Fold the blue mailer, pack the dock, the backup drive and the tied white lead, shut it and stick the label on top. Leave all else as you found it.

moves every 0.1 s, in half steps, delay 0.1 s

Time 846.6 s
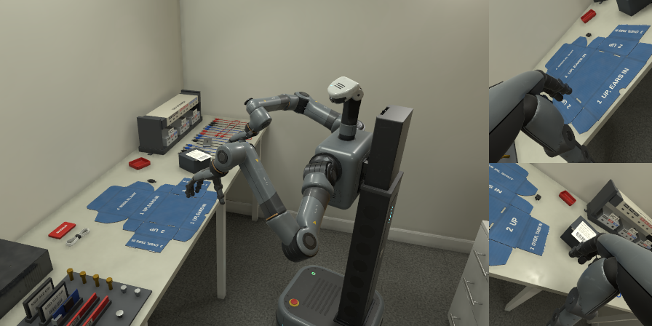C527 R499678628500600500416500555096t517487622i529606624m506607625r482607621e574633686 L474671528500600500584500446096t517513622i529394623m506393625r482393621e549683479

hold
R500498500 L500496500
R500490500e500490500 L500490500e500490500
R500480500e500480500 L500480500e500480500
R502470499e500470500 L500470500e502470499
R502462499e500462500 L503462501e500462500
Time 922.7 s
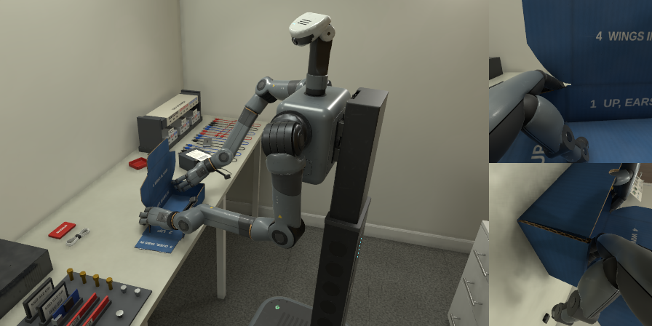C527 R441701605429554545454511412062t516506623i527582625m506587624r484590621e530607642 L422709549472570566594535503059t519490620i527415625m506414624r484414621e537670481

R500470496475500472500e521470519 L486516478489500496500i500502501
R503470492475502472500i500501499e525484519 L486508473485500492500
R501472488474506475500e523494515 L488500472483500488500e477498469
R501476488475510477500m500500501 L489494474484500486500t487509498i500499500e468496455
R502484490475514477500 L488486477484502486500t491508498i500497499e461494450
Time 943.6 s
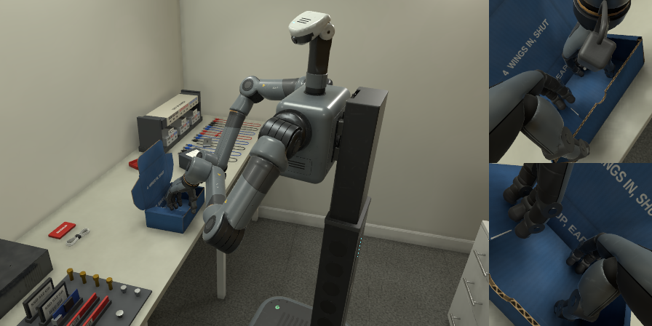C527 R442711580501600500400501504056t515512623i527587624m506583624r484587621e513602626 L450697550504600497580495440062t517493624i527414625m506414624r484414621e492650449

L472536489504500503500r500499500
L482530482
L486526478501500502500r500498500
L486526478
L486526478t500499500
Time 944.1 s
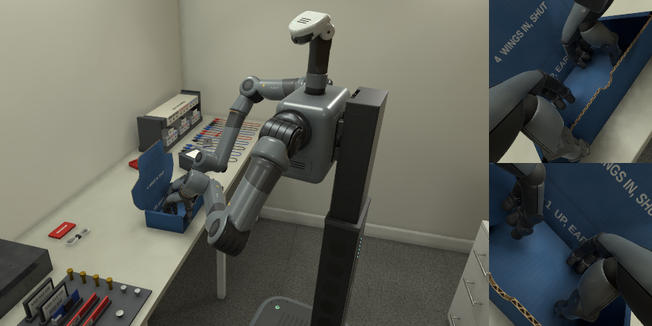C527 R442711580501600500400501504056t515512623i527587624m506583624r484587621e513602626 L446705546500600499580500439063t517493624i527414625m506414624r484414621e495650447

L492524479
L503516483499508498500
L511508486502518499500t499499500r500501501e493476472
L510504484502526499500
L503502483499534498500r500503501
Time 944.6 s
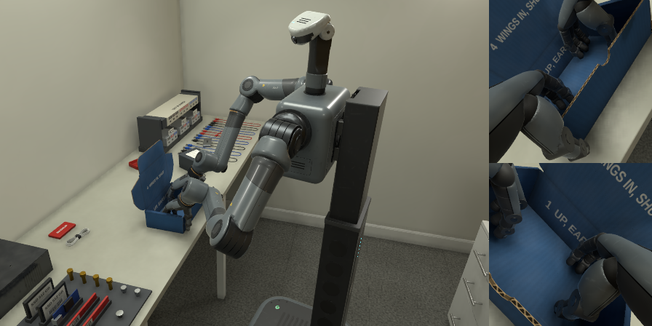C527 R442711580501600499400501504056t515512623i527587624m506583624r484587621e513602626 L446709542499600500575501434062t517493624i527414625m506414624r484411621e496647442

L497502486499536498500r500505500
L491502487499536498500
L488502486501536497500t501500500r500505500
L486500487499536498500
L483498488496536497500r500504499
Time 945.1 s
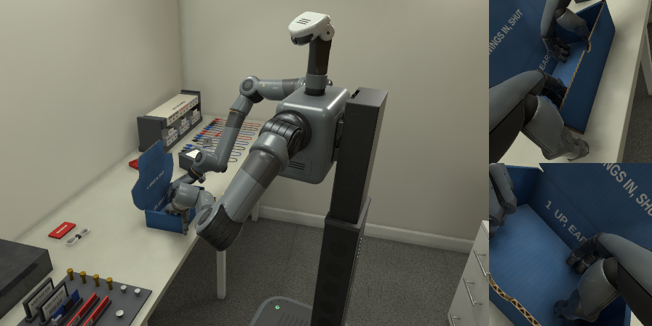C527 R442711580501600500400501504056t515512623i527587624m506582624r484587621e513602626 L447709537500600500550500413062t516492623i527414625m506414624r484413621e488634436

L479498490494536496500
L474496493490536498500
R511536504 L472496494490534498500
L472496494489534496500r500501500
L475496495488532499500
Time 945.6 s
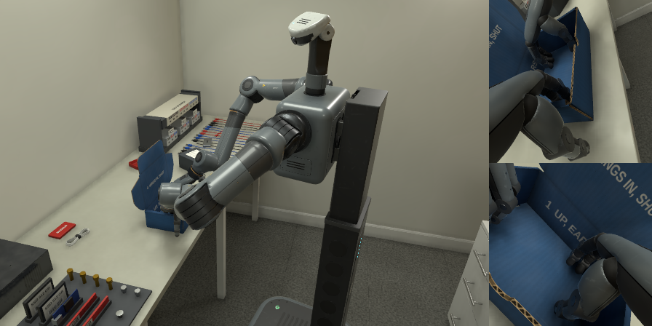C527 R442711580501600500400501504056t515512623i527587624m506583624r484587621e513602626 L443708534500600493518493402062t517492624i527414625m506414624r484415621e475621439

L478494500490522512500
L479496504493512526500r500501500
L482498505494506532500
L482498505496504536500
L480498505496504536500
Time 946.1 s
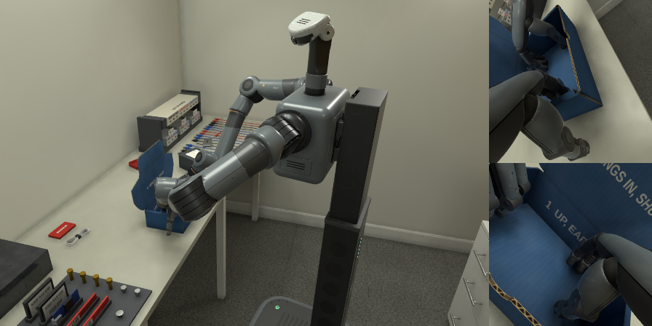C527 R442711580501600500400501504056t515512623i527587624m506583624r484587621e513602626 L438706534483598486502486401061t517492624i527414625m506414624r484414621e473619441

L480500505496504536500r500502501
L480500505497504538500
R510536502 L479502504497504538500
L479502502497504538500
L479502504496504536500
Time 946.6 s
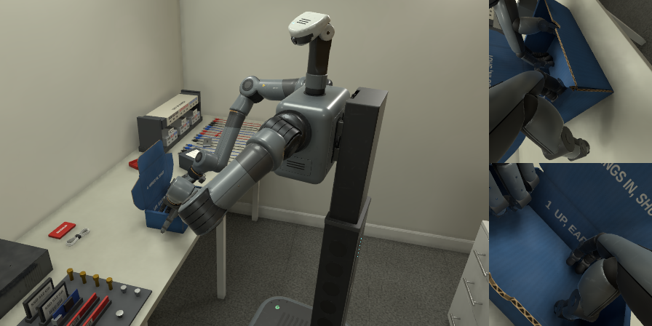C527 R442711580501600500400501504056t515512623i527587624m506583624r484587621e513602626 L433705535451586484504484401062t517492624i527414625m506414624r484413622e479628439

L479502504496504536500e523532502
L477502503497504538500r500503499e524532503
L477504503497502538500r500502499
L477504503497502538500
L477504503496504536500m500501500
